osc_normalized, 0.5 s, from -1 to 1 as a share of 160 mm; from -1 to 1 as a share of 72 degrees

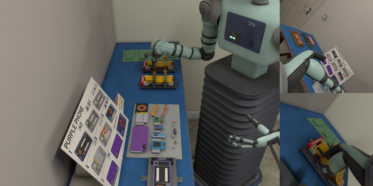R 161 -525 872, 1 0 -100, -49 -87 0, 18, tips 12 24 104, 19 55 105, 5 55 105. L 418 292 1109, 17 -98 6, -94 -15 29, 81, tips 13 10 103, 18 -89 104, 3 -89 105. Base. Camera 984 622 1688, -42 -69 -59, -83 55 -5

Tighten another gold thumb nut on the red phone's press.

[0.001, -0.002, 0.000, 0.001, 0.004, -0.187, 0.92, 0.000, 0.000, 0.000, 0.000, 0.000, 0.000, 0.000, 0.000, 0.000, 0.006, 0.001, -0.002, 0.000, 0.000, 0.000, -1.00, 0.000, 0.000, 0.000, 0.000, 0.000, 0.000, 0.000, 0.000, 0.000, 0.000, 0.000, 0.000]
